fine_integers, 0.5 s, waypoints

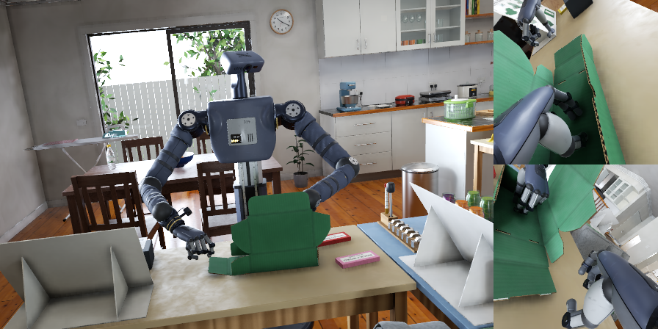R 585 -142 66, 24 23 -94, 46 83 31, 29, tips 16 17 107, 16 78 108, 6 44 74, -10 40 66, -22 39 59. L 484 138 17, 1 1 -100, -35 94 0, 28, tips 15 -23 123, 23 -67 124, 6 -66 124, -10 -42 58, -21 -41 53. Base. Camera 1851 112 659, -98 -6 -21, -4 99 -9
58490,-14154,6622,7570,28393,4225,2893,1634,1669,10664,1593,7758,10772,596,4366,7426,-974,4018,6605,-2151,3887,5944,48410,13818,1650,-5550,30847,85,2816,1528,-2329,12345,2342,-6684,12423,605,-6606,12430,-999,-4226,5826,-2134,-4117,5282,0,0,0

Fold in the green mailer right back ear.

59044,-14318,6162,7704,28268,4116,2905,2333,1968,10865,1594,8258,10972,596,4366,7626,-975,4017,6610,-2090,3900,5866,48139,13965,-332,-5500,30933,18,1326,1535,-2774,12380,2347,-6703,12534,605,-6703,12430,-992,-4199,5898,-2110,-4136,5230,0,0,1
